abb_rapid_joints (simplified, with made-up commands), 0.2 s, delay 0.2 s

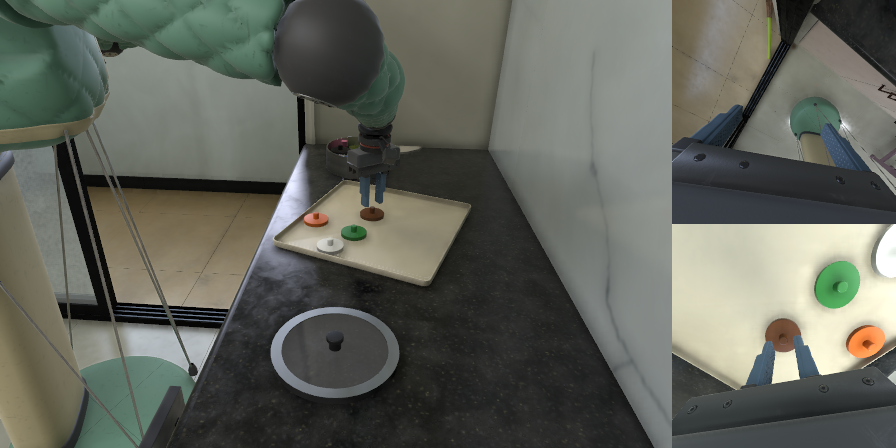R joints 80 38 -106 104 -105 70 -37, 716 -127 46, 0 0 -100, -96 -28 0, 27. L joints -11 65 12 139 73 -108 41, 456 452 242, 0 0 -100, 0 -100 0, 110. Torso joints 801. Base. Camera 393 -1066 515, 22 85 -47, 97 -24 0
T_ROB_R: MoveAbsJ [79.6,38.4,-106.5,103.7,-104.6,69.9,-37.4], v10, fine, tool0;
T_ROB_R: g_MoveTo 27.5;
T_ROB_L: MoveAbsJ [-10.6,65.0,12.1,138.8,73.3,-108.4,41.1], v10, fine, tool0;
T_ROB_L: g_MoveTo 110.0;
Set_torso [800.7];
Set_base [0.0,0.0,0.0];

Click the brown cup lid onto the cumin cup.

T_ROB_R: MoveAbsJ [78.6,38.0,-106.7,102.6,-105.3,69.2,-37.6], v80, fine, tool0;
T_ROB_L: MoveAbsJ [-10.5,65.0,12.0,138.8,73.3,-108.3,41.1], v10, fine, tool0;
